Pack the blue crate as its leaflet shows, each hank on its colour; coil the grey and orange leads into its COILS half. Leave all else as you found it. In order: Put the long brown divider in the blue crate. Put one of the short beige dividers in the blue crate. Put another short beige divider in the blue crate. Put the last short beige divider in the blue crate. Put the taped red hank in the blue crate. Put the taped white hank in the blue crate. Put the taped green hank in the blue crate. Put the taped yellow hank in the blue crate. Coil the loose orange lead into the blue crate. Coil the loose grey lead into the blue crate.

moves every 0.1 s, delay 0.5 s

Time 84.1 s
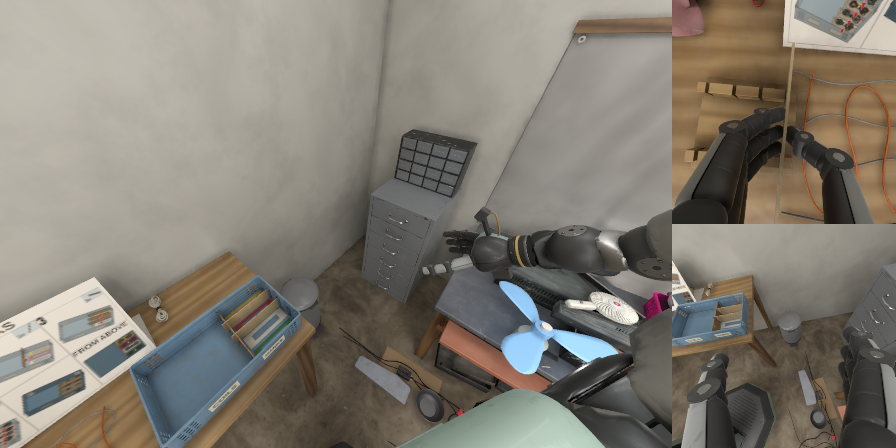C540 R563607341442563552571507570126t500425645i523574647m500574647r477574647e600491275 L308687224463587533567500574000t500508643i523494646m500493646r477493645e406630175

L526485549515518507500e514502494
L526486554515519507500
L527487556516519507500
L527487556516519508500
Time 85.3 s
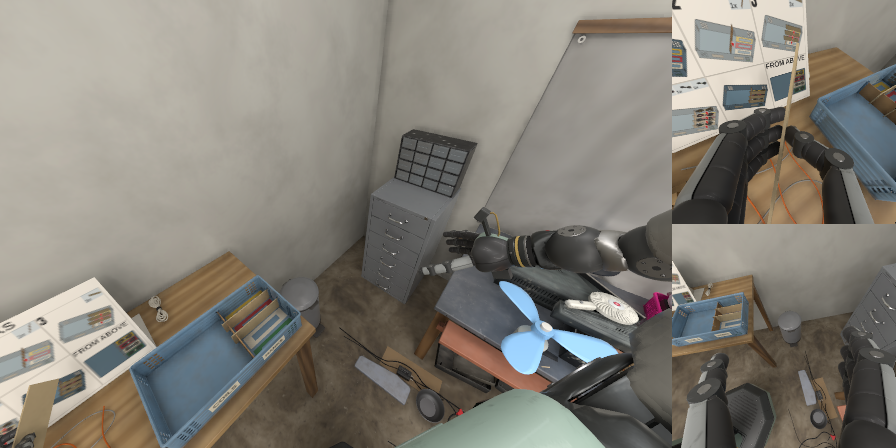C540 R563607341442563552571507570126t500425645i523574647m500574647r477574647e600491275 L339662268482551584597497523000t500508643i523494646m500493646r477492646e416633174

L544501533490512505500
L547502533490511505500
L549503532491511505500e493506523
L551504532491512505500e492506528
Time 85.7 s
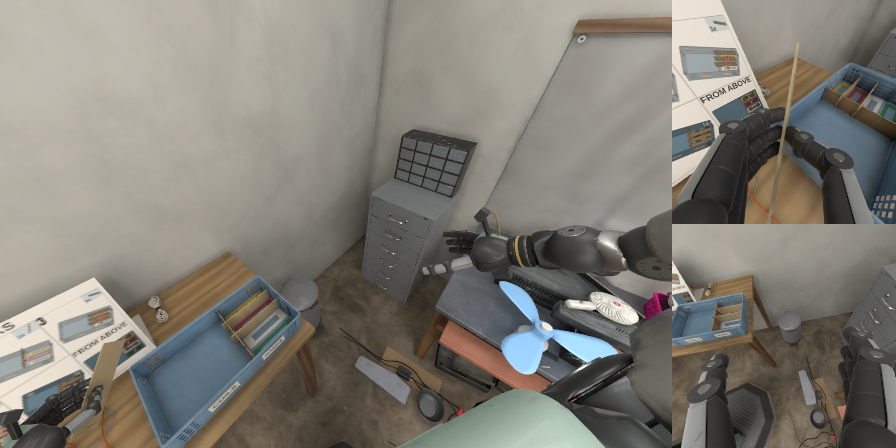C540 R563607341442563552571507570126t500425645i523574647m500574647r477574647e600491275 L358661288498547588600504500000t500508643i523494646m500493646r477492646e418637180

L554505533490512505500e486502529
L555505533490511505500e478497530
L554506532491511505500e481498537
L555506532491512505500e479496545
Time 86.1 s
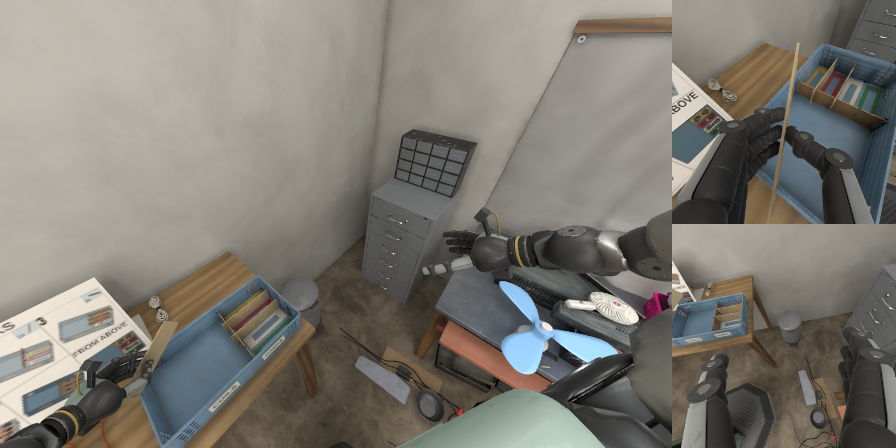C540 R563607341442563552571507570126t500425645i523574647m500574647r477574647e600491275 L378663302508560580598510482000t500508643i523494646m500493646r477492646e414638186

L556506533490512504500e474490552
L555506532490511504500e476486559
L556506532491512505500e485484565
L552505529492511505500e491481565
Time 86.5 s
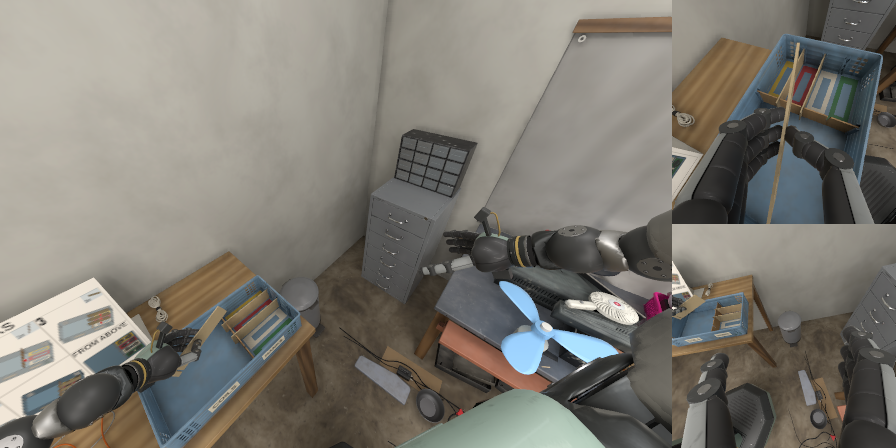C540 R563607341442563552571507570126t500425645i523574647m500574647r477574647e600491275 L402666316516572568592514464000t500508643i523494646m500493646r477492646e408639198

L533502518494507503500e495485544
hold
hold
hold
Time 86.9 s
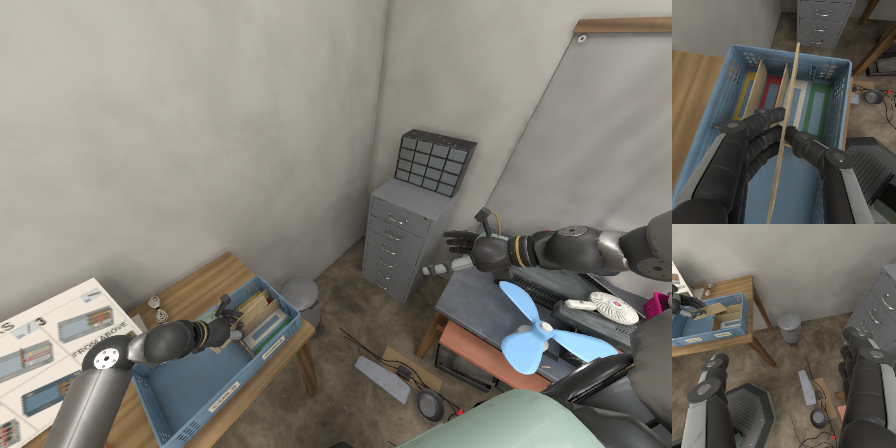C540 R563607341442563552571507570126t500425645i523574647m500574647r477574647e600491275 L426670331521582553583513446000t500508643i523494646m500493646r477492646e399635221

hold
L500500500
L499503499500499500500
L497507495499496499500t500480489r500513494
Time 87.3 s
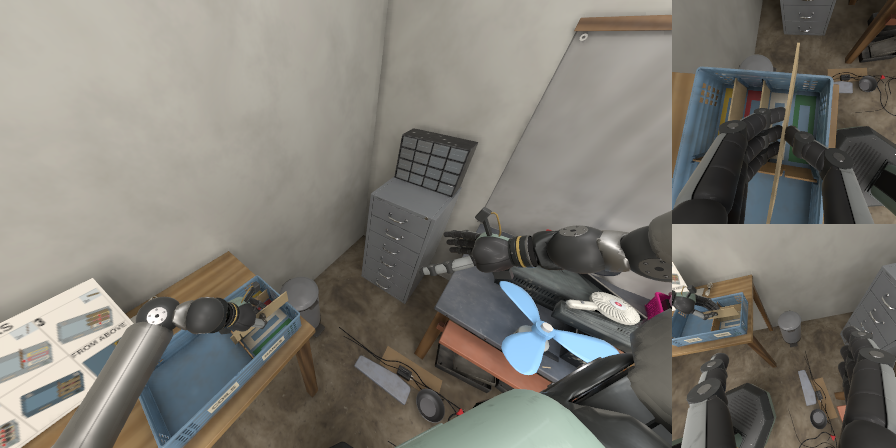C540 R563607340442563552571508570126t500425645i523574647m500574647r477574647e599491274 L438671337522586545578512439000t500508643i523494646m500493646r477492646e397630238

L496508493499495499500
L497506496
L499507498
L500510499
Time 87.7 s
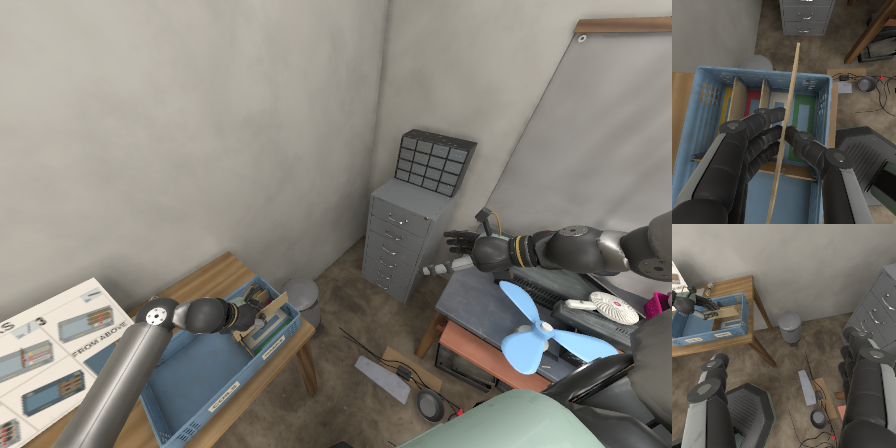C540 R563607341442563552571508570126t500425645i523574647m500574647r477574647e600491275 L438671337522586546578512439000t500508643i523494646m500493646r477492646e397630238

L500511499
L500511500
L500511499
L501511499
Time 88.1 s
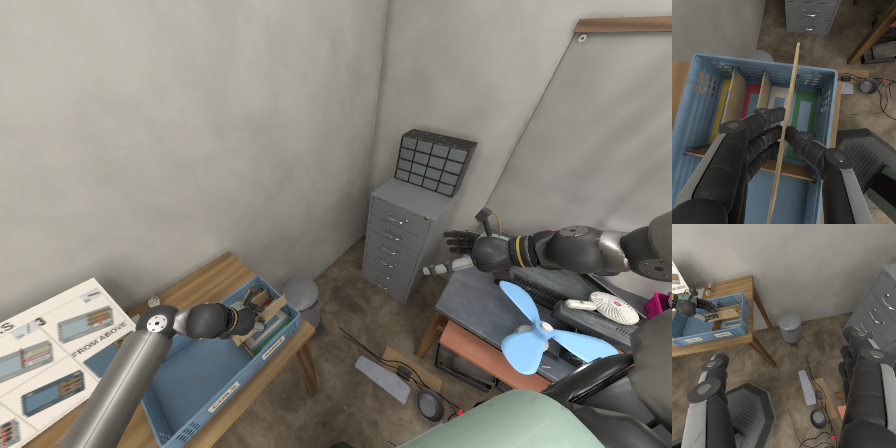C540 R563607341442563552571508570126t500425645i523574647m500574647r477574647e600491275 L437675336520587546581511443000t500508643i523494646m500493646r477493646e397631236

L500512499
L500511499
L499511499
L499512499
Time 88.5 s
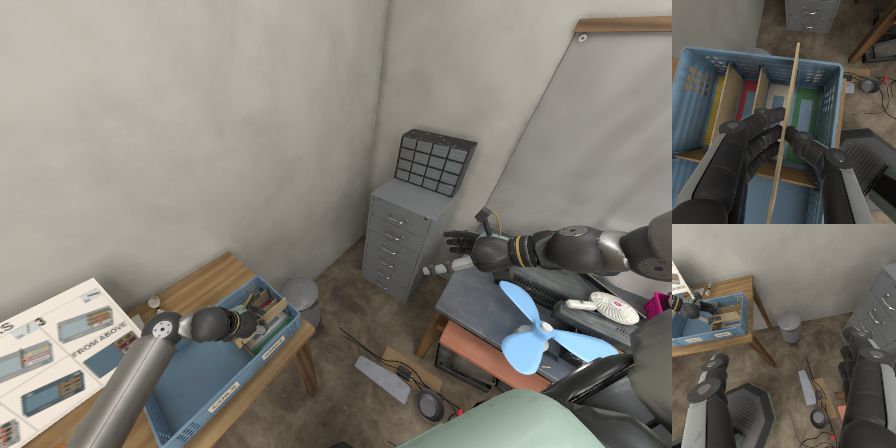C540 R563607341442563552571508570126t500425645i523574647m500574647r477574647e600491274 L437680336521587546581511443000t500508643i523494646m500493646r477493646e398632234

L500509498
L500503498
hold
hold
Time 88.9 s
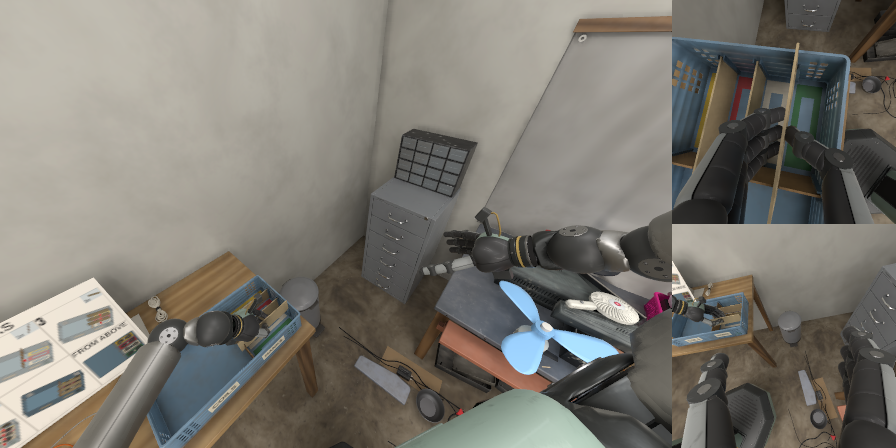C540 R563607341442563552571508570126t500425645i523574647m500574647r477574647e600491274 L437685336521587546581511443000t500508643i523494646m500493646r477493646e399633232

hold
hold
hold
hold
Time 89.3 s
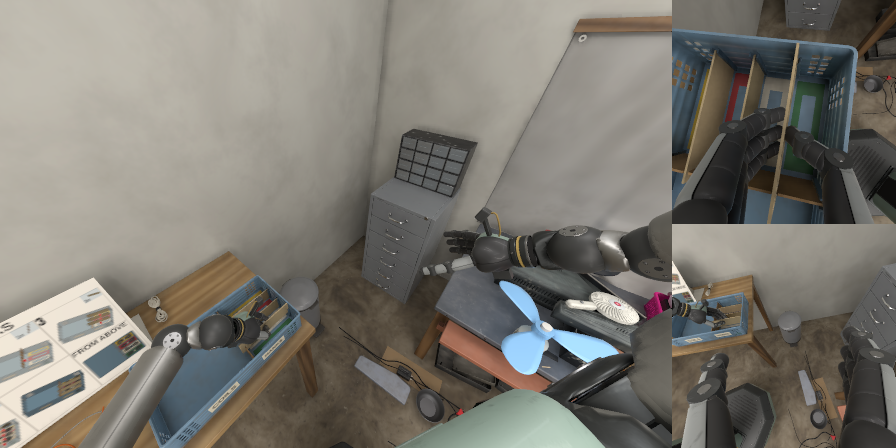C540 R563607341442563552571508570126t500425645i523574647m500574647r477574647e600491274 L437689336520587546581511443000t500508643i523494646m500493646r477493646e399634231

hold
L499499498
L498500499
L499502499
L499503499
L500504499
L499505499
L499508498
L499511498
L500513499
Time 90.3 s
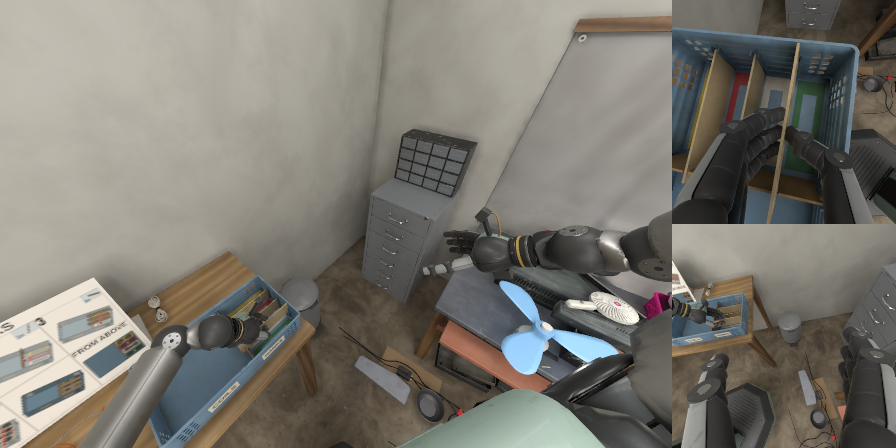C540 R563607341442563552571508570126t500425645i523574647m500574647r477574647e600491275 L437689336520586546581511443000t500508643i523494646m500493646r477493646e399634231

L500513499
L500508499
hold
L499501498
